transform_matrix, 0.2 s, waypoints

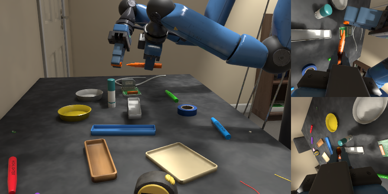R 552 -83 146, 23 58 -78, -20 -75 -63, 14. L 445 -45 147, 3 -65 -76, -20 -75 63, 14. Base. Camera 576 853 316, -12 -95 -30, -99 13 1
right matrix: 0.952 -0.198 0.235 0.552 -0.301 -0.754 0.584 -0.083 0.062 -0.626 -0.777 0.146; gripper: 0.014
left matrix: 0.980 -0.196 0.034 0.445 -0.128 -0.753 -0.646 -0.045 0.151 0.628 -0.763 0.147; gripper: 0.014
base: 0.000 0.000 0.000

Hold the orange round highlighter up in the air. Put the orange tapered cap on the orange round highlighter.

right matrix: 0.952 -0.200 0.233 0.552 -0.301 -0.754 0.584 -0.083 0.059 -0.626 -0.778 0.146; gripper: 0.000
left matrix: 0.979 -0.199 0.035 0.445 -0.130 -0.753 -0.645 -0.045 0.155 0.627 -0.764 0.147; gripper: 0.000
